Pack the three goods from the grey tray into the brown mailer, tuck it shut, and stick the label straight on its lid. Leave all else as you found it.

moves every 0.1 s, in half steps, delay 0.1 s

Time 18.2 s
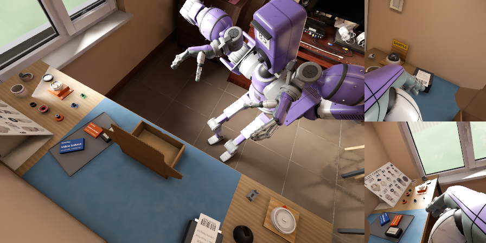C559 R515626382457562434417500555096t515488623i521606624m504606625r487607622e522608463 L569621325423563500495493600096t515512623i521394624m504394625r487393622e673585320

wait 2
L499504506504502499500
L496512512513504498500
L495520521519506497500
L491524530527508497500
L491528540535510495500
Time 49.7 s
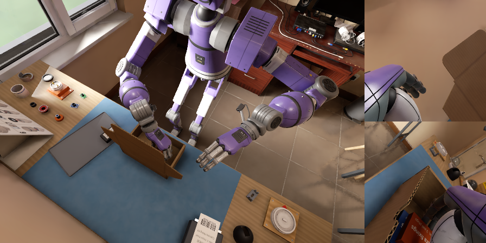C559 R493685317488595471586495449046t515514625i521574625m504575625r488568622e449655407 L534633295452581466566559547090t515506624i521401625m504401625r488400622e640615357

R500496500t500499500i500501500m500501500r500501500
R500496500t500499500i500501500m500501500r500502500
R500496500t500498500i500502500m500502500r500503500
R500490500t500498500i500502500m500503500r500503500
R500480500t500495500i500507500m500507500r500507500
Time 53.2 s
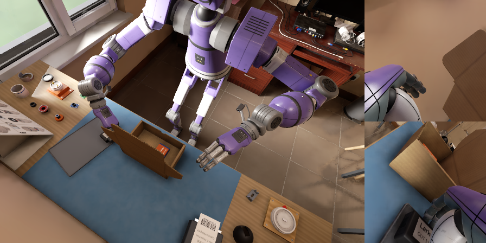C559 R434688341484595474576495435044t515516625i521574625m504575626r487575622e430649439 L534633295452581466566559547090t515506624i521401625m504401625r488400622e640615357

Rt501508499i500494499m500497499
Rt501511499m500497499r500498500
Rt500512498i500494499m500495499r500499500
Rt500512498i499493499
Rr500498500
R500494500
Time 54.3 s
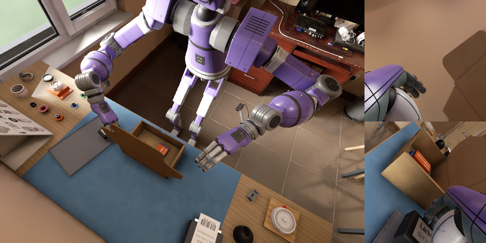C559 R435679341484595474576495436042t515516624i521572625m504573625r487573622e428646439 L533632295452581466566559547090t515506624i521401625m504401625r488400622e639612355

R509482503498496501500 L478488500e489486481
R509484503 L480488499500498500500e487520485
R509482503498496501500 L478486500
R509482503 L477490501
R516478499501496502500 L471486500
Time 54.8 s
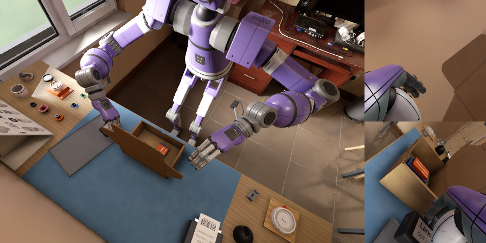C559 R437674342484595472579495438042t515516624i521572625m504573625r487573622e427645439 L527629295453581466566558547090t515506624i521401625m504401625r488400622e636613350

R540468492501492502500 L448474498
R565458483500490500500 L422460499501502497500
R576460473501490497500t499512499r501498499 L409456501
R579468467501492497500 L405460501501500497500
R581480463501494497500 L406470503499498496500
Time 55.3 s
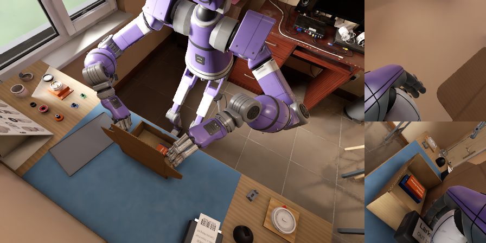C559 R452665337486595471583496444042t515515624i521572625m504572625r487573622e427644432 L509621295454582467568557547090t515506624i521401625m504401625r488400622e616629337

R580490461501494497500 L408476504
R570500465502494499500 L418484504499500498500
R557504474500496500500 L433490504501500497500
R543504481500496500500 L450494505
R528502488 L469496504
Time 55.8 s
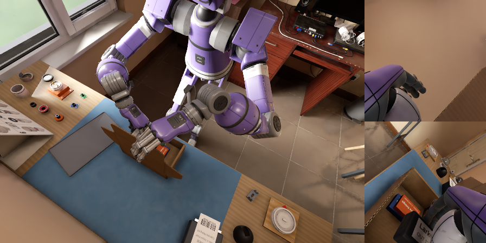C559 R471664329488595472585495448042t515515625i521572625m504572625r488573621e434646417 L486616296457584467569554548090t515506624i521401625m504401625r488400622e588631327

R516500494 L484498501
R503498498497500499500 L496498501500500500500
R500500500
hold
Rt498512498i501494499r500499500
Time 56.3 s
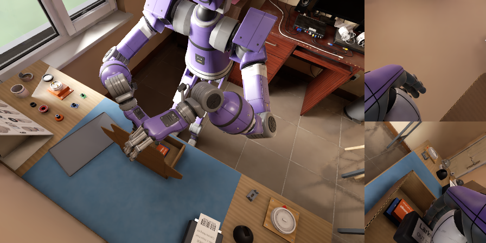C559 R474664327488595471586495449042t515515625i521572625m504572625r488573621e436647415 L483616296457584467570554548090t515506624i521401625m504401625r488400622e583631326

hold
R500526500
R500570500
R500592500 L499522498
R500588500 L498556494498500501500
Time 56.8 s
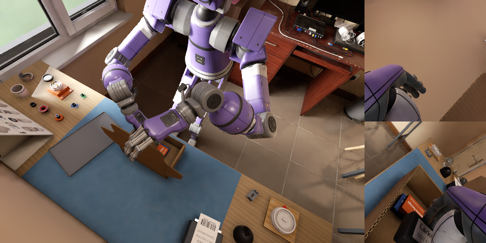C559 R474674327489595471586495449042t514515624i522572625m504573625r488573622e437650417 L483616296457584467569554548090t515506624i521401625m504401625r488400622e583631326

R500568500t501513498 L497572492
R501544502 L497566495498500501500
R498528501 L498552497
R498518501 L498536497
R500510500 L499520498
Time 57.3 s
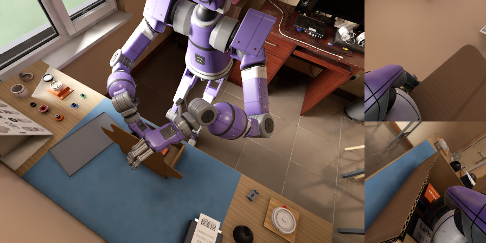C559 R474688327489595471586495449042t515515624i522572625m504573625r488573622e440655421 L483632295456584466569555547090t515506624i521401625m504401625r488400622e587640331

hold
hold
L499504498498500501500
L499516498497500502500
L500528500493500504500
